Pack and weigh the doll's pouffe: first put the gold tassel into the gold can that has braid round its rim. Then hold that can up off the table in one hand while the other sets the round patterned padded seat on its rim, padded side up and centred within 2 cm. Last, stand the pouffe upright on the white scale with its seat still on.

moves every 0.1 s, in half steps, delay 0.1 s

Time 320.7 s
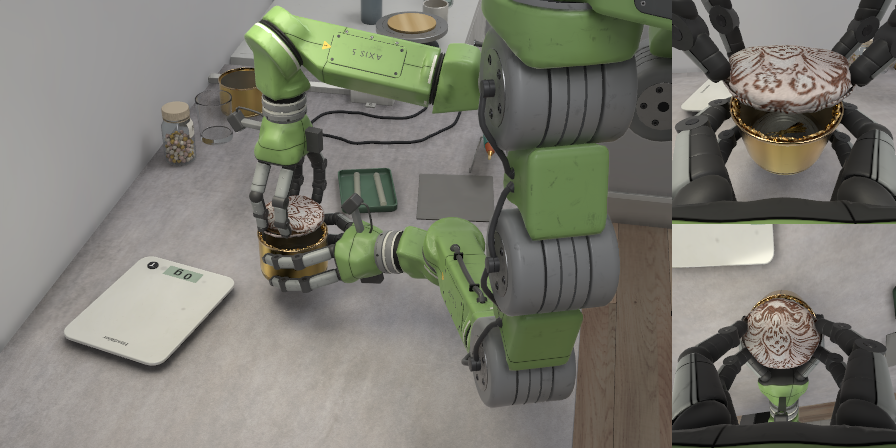C533 R480696567501600500544500590075t519452647i518543647m482544647r482451647e555637550 L480714566413526543544500590092t518556647i518448647m482447647r482556647e546681465

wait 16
R502502502500500504500
R502504504502500506500
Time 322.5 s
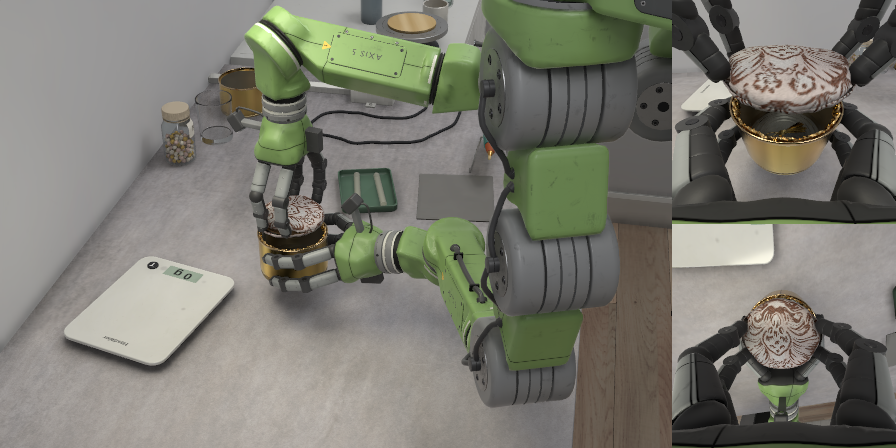C533 R480696567501600500544500590075t519452647i518543647m482544647r482451647e555637550 L480714566413526543544500590092t518556647i518448647m482447647r482556647e546681465

R502506502502500506500
R502508500502500506500
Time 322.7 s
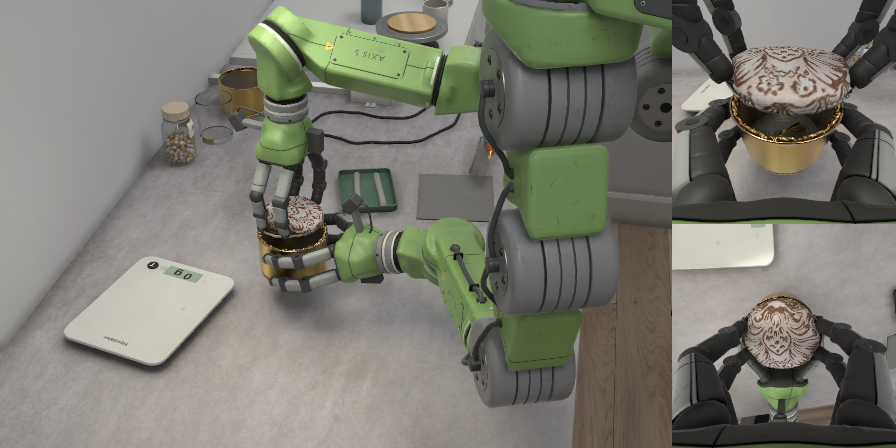C533 R480697568499600500544500590075t519452647i518543647m482544647r482451647e556638550 L480714566413526543544500590092t518556647i518448647m482447647r482556647e546681465

R502510500
R502510500
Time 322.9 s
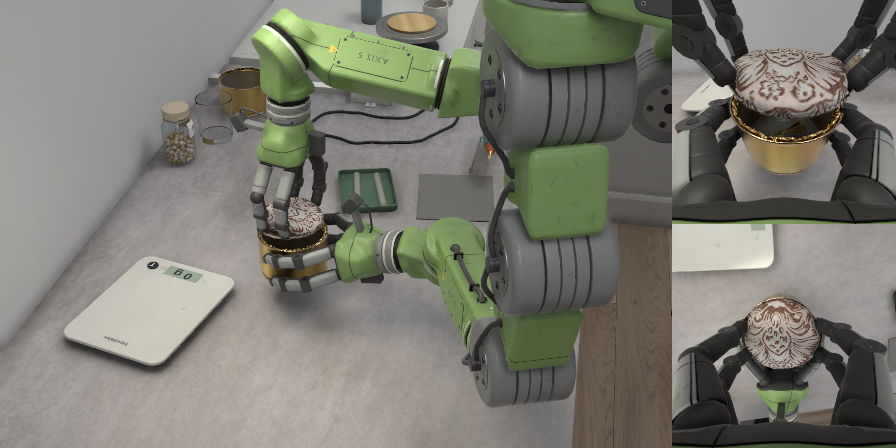C533 R480698568497600501544501590075t519452647i518543647m482544647r482451647e557639550 L480714566413526543544500590092t518556647i518448647m482447647r482556647e546681465

R502508498
R502508498
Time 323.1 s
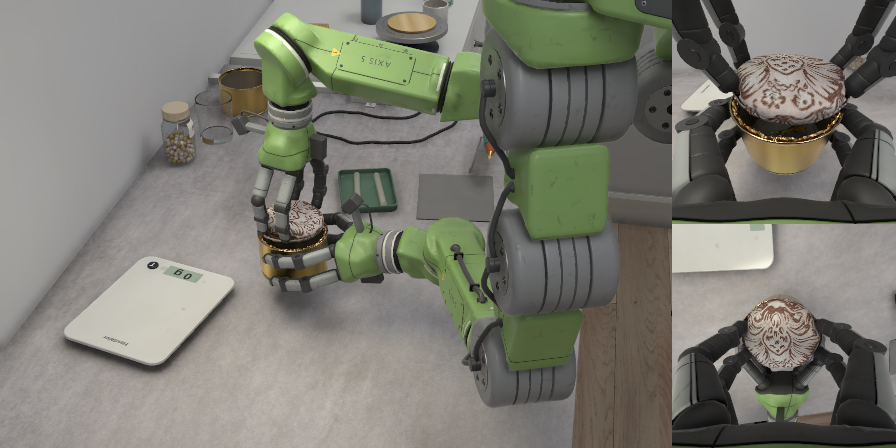C533 R480699568496600501544501590075t519452647i518543647m482544647r482451647e557640550 L480714566413526543544500590092t518556647i518448647m482447647r482556647e546681465

R502510498
R502508500
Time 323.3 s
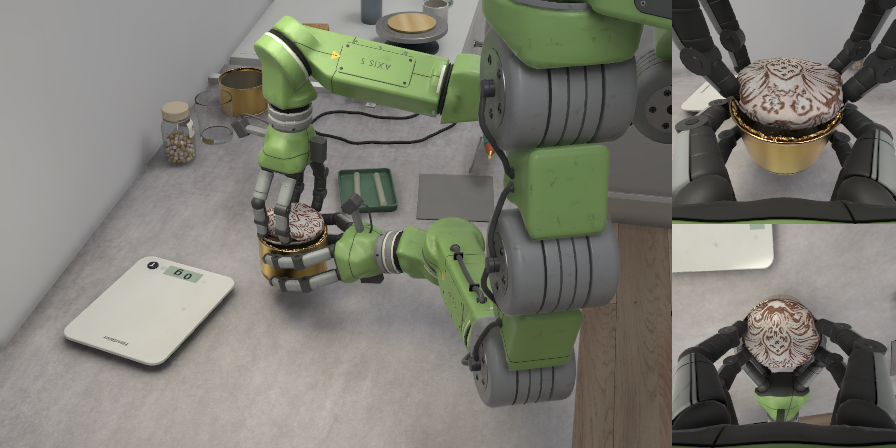C533 R480700568496600501544501590075t519452647i518543647m482544647r482451647e558641550 L480714566413526543544500590092t518556647i518448647m482447647r482556647e546681465

hold
R502502500
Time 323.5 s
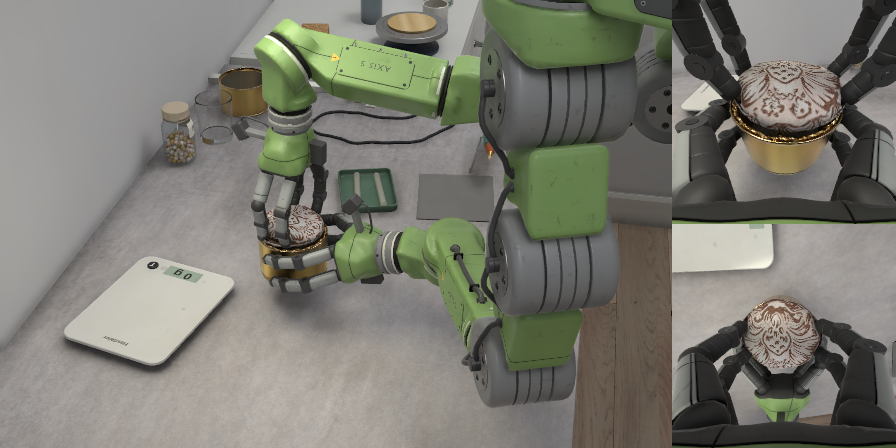C533 R480701568496600501544501590075t519452647i518543647m482544647r482451647e558641550 L480714566413526543544500590092t518557647i518448647m482447647r482556647e546681465

hold
hold
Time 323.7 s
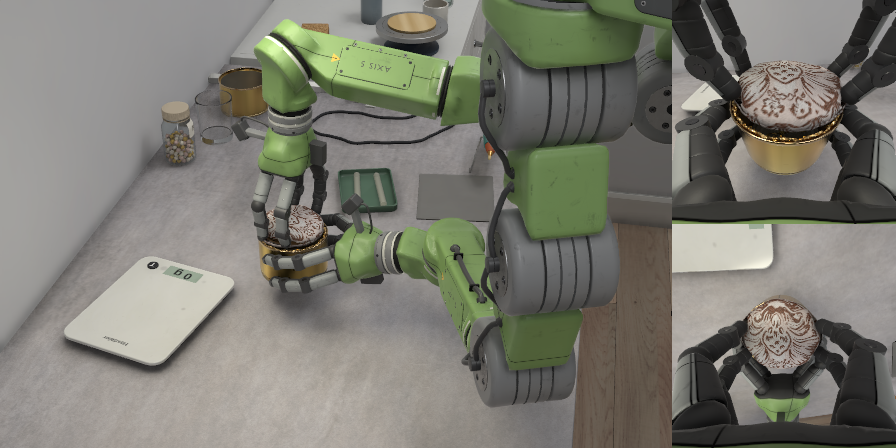C533 R480701568496600501544500590075t519452647i518543646m482544647r482451647e557641550 L480714566413526542544500590092t518557647i518448647m482447647r482556647e546681465

hold
L502496500500500500500
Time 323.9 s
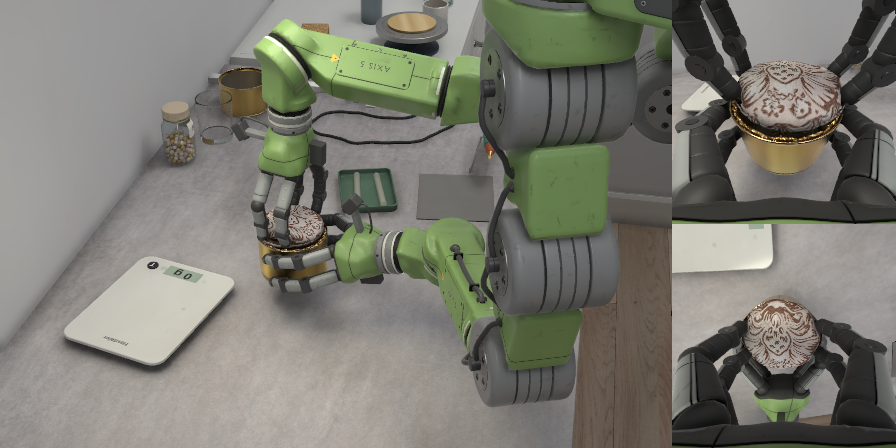C533 R480701568496600501544500590075t519452647i518543646m482544647r482451647e557641550 L480714566413526542544500590092t518557647i518448647m482447647r482556647e546681465

hold
hold
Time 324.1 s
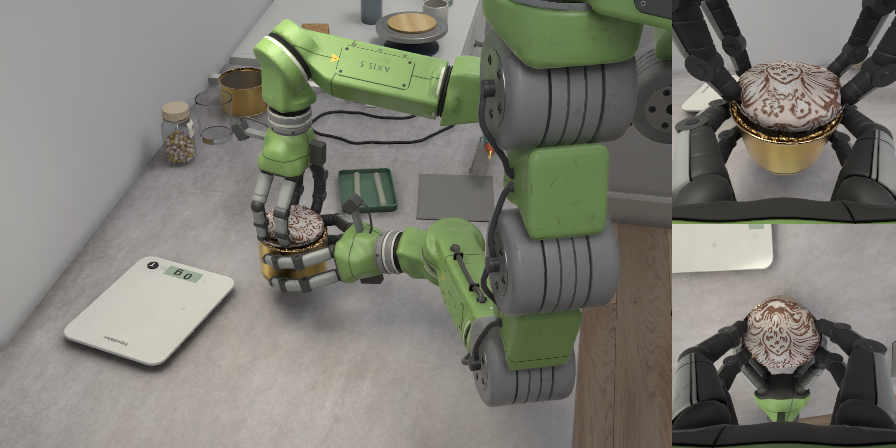C533 R480701568496600502544500590075t519452647i518543646m482544647r482451647e557641550 L480714566413526542544500590092t518557647i518448647m482447647r482556647e546681465

L502496498
hold
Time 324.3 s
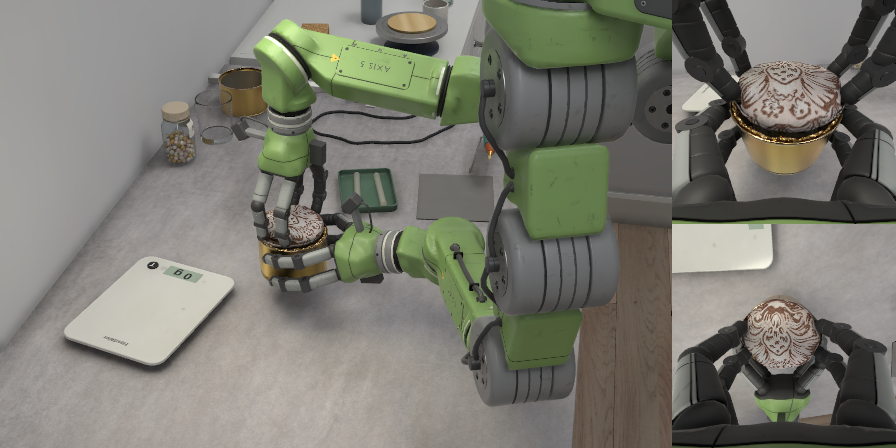C533 R480701568496600502544500590075t519452647i518543646m482544647r482451647e557641550 L480714566413526542544501590092t518557647i518448647m482447647r482556647e546681465

hold
hold
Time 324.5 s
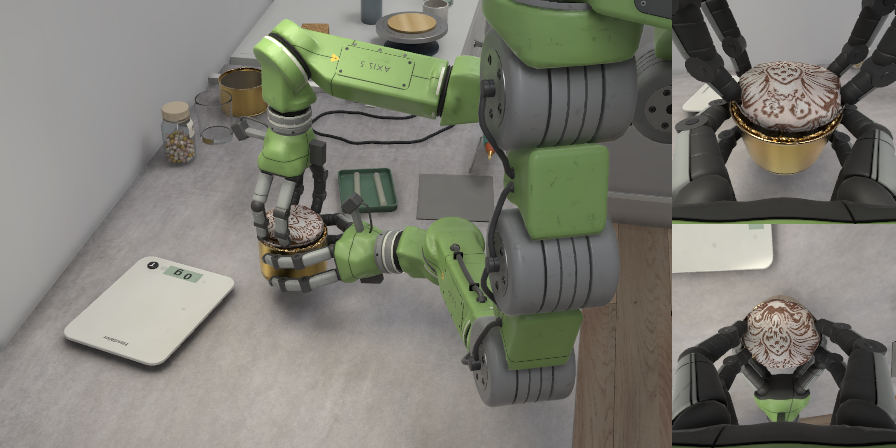C533 R480701568496600502544500590075t519452647i518543646m482544647r482451647e557641550 L480714566413526542544501590092t518557647i518448647m482447647r482556647e546681465

hold
Rr500512500
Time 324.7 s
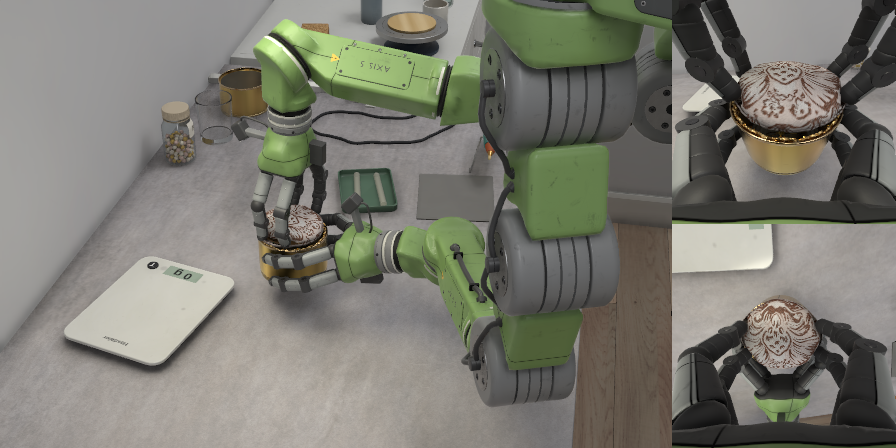C533 R480701568496600502544500590075t519452647i518543646m482544647r482451647e557641550 L480714566413526542544501590092t518557647i518448647m482447647r482556647e546681465

Rt500499500i500498500m500498500r500507500
Rt500492501i500509501m500508501r500497501
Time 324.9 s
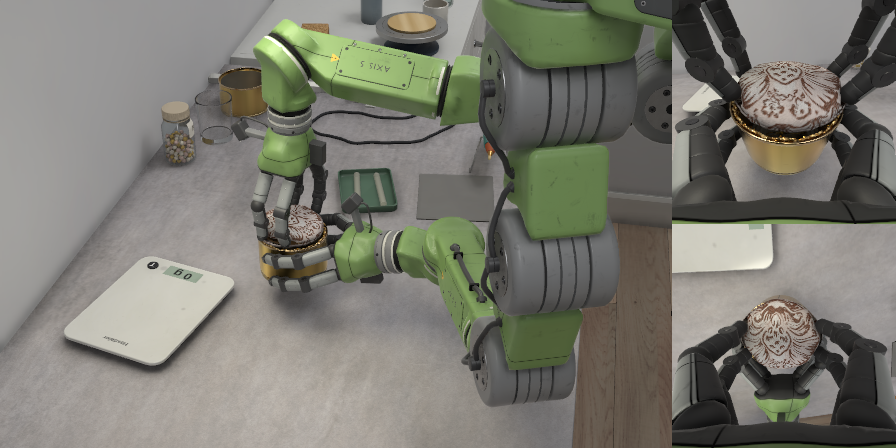C533 R480701568496600502544500590075t519452647i518543646m482544647r482451647e557641550 L480714566413526542544501590092t518557647i518448647m482447647r482556647e546681465

Rt500488500i500518500m500516500r500488500
Rt500488500i500519500m500518500r500486500
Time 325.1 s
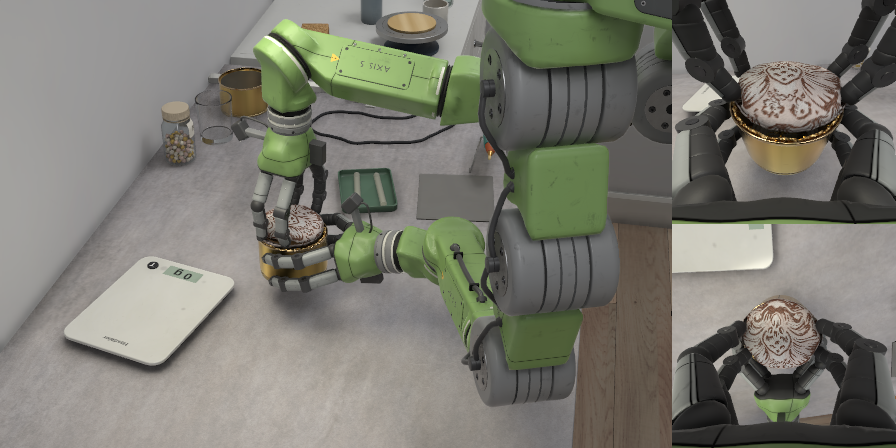C533 R480701568496600502544500590080t519449647i518544647m482545647r482451647e557641550 L480714566413526542544501590092t518557647i518448647m482447647r482556647e546681465

Rt500492499m500513499r500488499
Ri500505499m500505499r500495499
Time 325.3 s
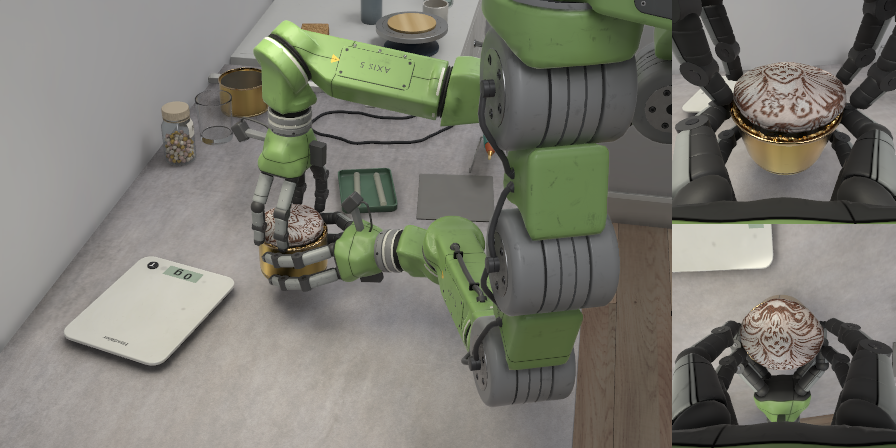C533 R480701568496600501544500590102t519440647i518558647m482558647r482442647e557641550 L480713566413526542544500590092t518557647i518448647m482447647r482556647e546681465

Rt500499500r500499500
Rt500501500r500501500
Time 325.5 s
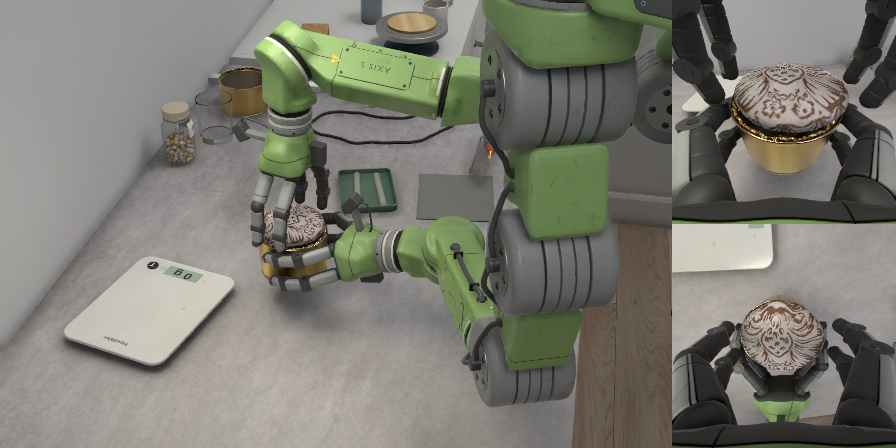C533 R480701568496600501544501590109t519437647i518562647m482563647r482437647e557641550 L480713566413526542544500590092t518557647i518448647m482447647r482556647e546681465

R502500498
R502498498
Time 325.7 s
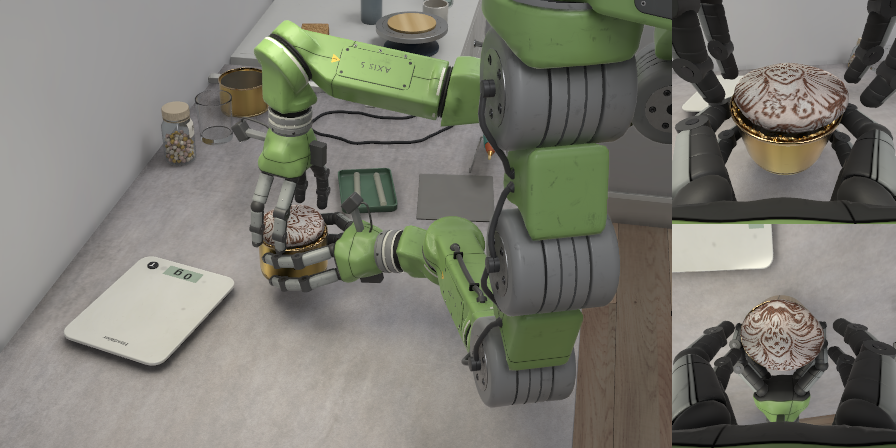C533 R480701568496600501544501590110t519437647i518563646m482563647r482437647e557641550 L480714566413526542544500590092t518557647i518448647m482447647r482556647e546681465

R502484498
R502468500
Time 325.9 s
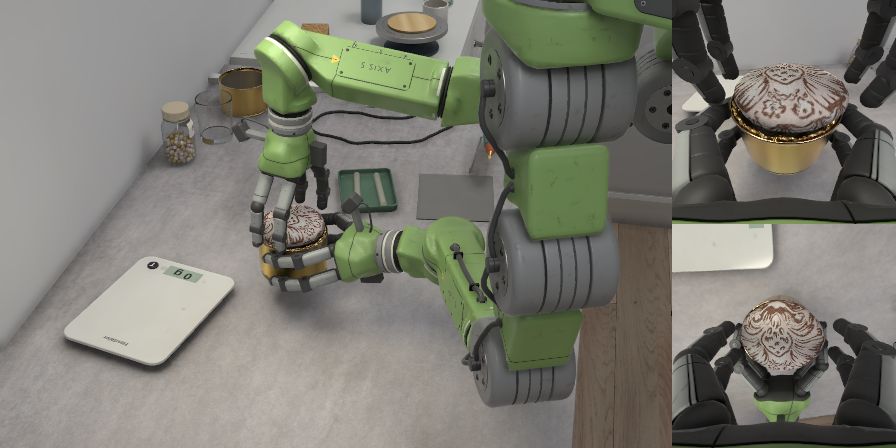C533 R480701568496600501544501590109t519438647i518563646m482563646r482438647e558641550 L480714566413526542544500590092t518557647i518448647m482447647r482556647e546681465

R506446508
R511432518
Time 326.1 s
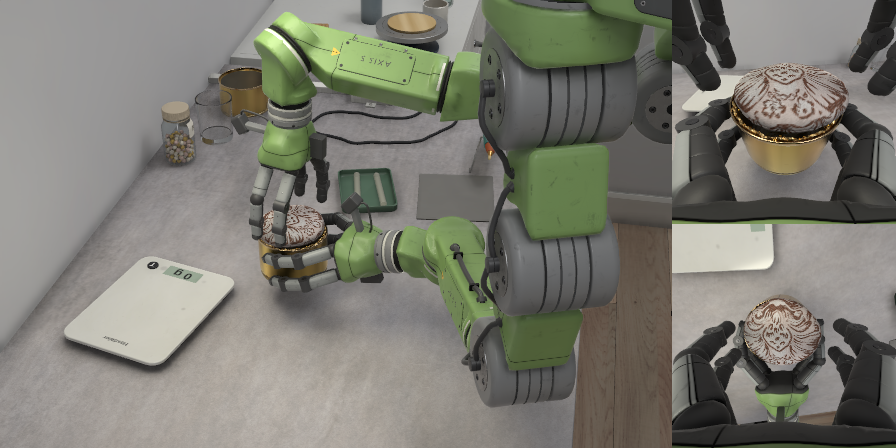C533 R480697568496600501544501590109t519438647i518563646m482563646r482438647e558640550 L480714566413526542544500590092t518557647i518448647m482447647r482556647e546681465

R525440545
R538460571
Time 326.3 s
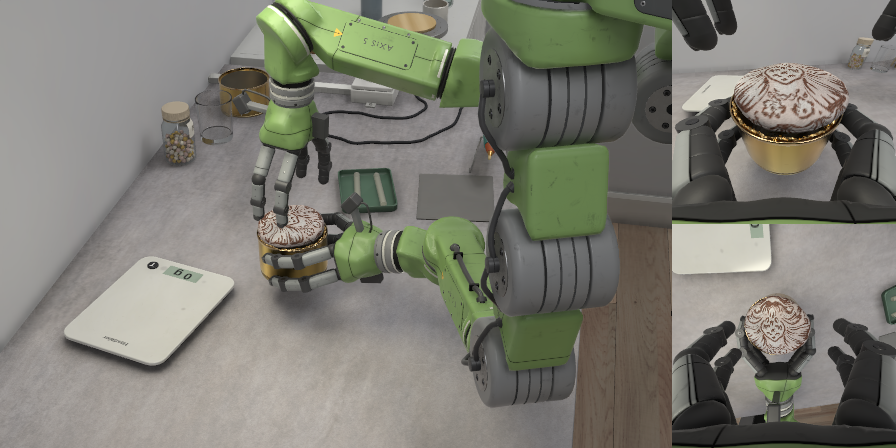C533 R481690571496600501544501590109t519438647i518563646m482563646r482438647e558637550 L480714566413526542544500590092t518557647i518448647m482447647r482556647e546681465

R545478587 L494498498500498500500
R547484594 L482498495500496500500
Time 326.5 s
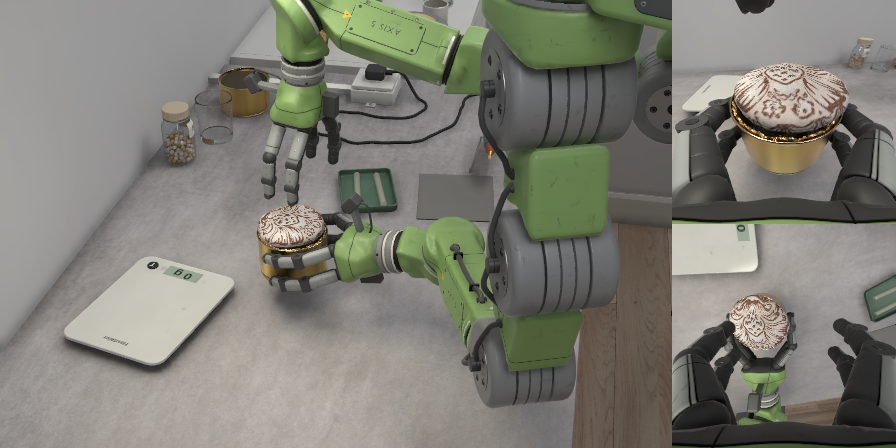C533 R485687579496600501544501590109t519438647i518563646m482563646r482438647e560635553 L480714566413526542544500590092t518557647i518448647m482447647r482556647e546681465

R545490587 L466498493500494500500
R542492577 L452500489500494500500
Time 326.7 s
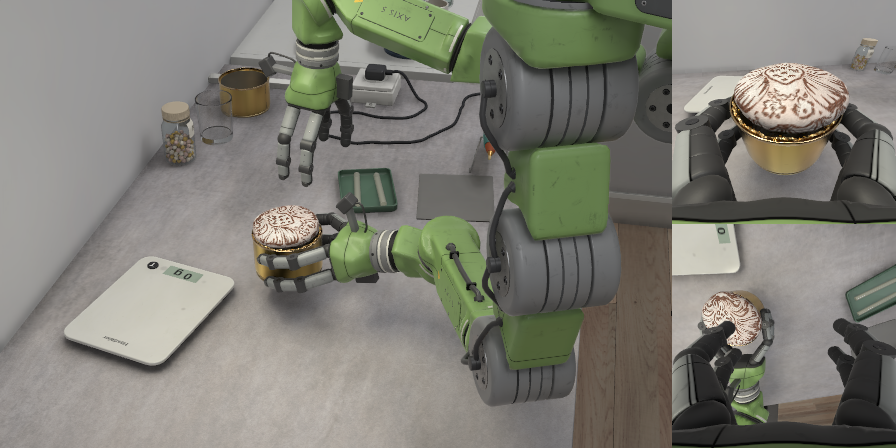C533 R490685589496600501544501590109t519438647i518563646m482563646r482438647e562634557 L477714566413526541542500591092t518557647i518448647m482447647r482556647e546681465

R532492561 L436500484500492500500
R525492545 L425498480500488500500
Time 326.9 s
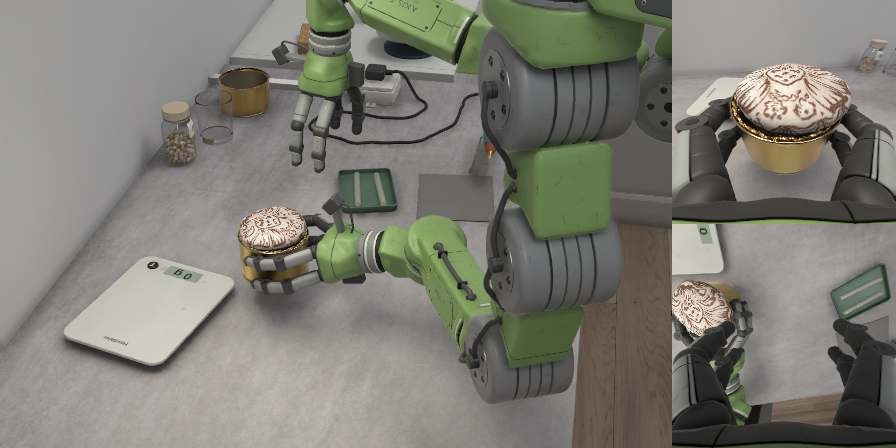C533 R494685597496600501544501590109t519438647i518563646m482563646r482438647e564633560 L472714564412526539540500592092t518557647i518448647m482447647r482556647e545681466

R513496524 L413496477500486500500
R506498508 L407498477500486500500
